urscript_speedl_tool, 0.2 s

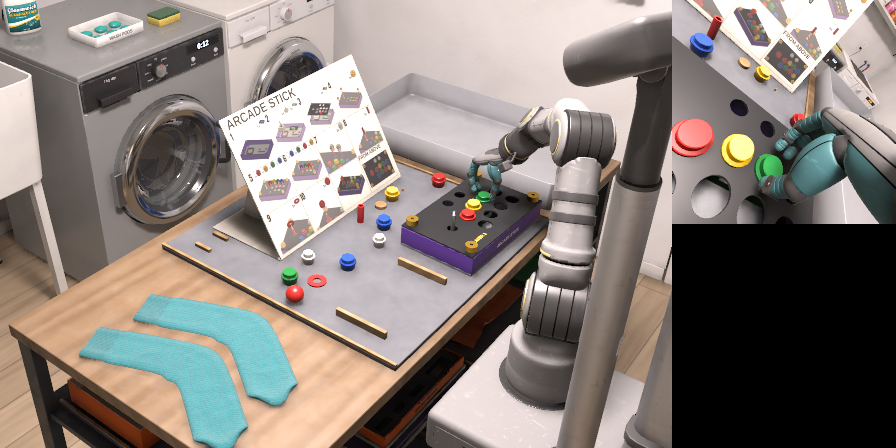R 319 942 1543, 0 100 0, -63 0 78, 31, tips 12 17 105, 18 61 105, 3 61 105. Base. Camera 1023, 0 55 83, 100 -1 0

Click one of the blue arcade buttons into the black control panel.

speedl(in_tool([0.124, 0.072, -0.070, 0.00, 0.01, 0.09]), a=5)
rq_move(140)
set_thumb([0.004, -0.014, 0.000])
set_index([0.000, 0.015, 0.000])
set_middle([0.005, 0.016, 0.000])
set_base([0.000, 0.000, 0.00])
